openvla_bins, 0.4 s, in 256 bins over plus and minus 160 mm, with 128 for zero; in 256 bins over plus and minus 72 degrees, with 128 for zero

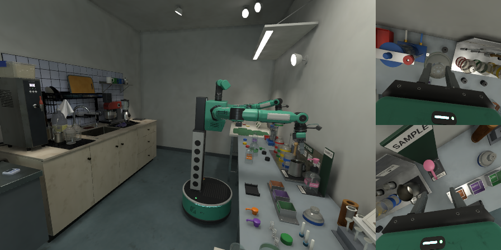R 722 161 1050, 14 99 8, -57 15 -81, 59. L 1011 -50 1835, 17 97 15, -26 19 -94, 36. Base. Camera 605, 4 -98 -20

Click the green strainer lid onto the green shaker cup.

128 128 128 128 128 128 137 128 129 130 128 128 128 51 128 128 128
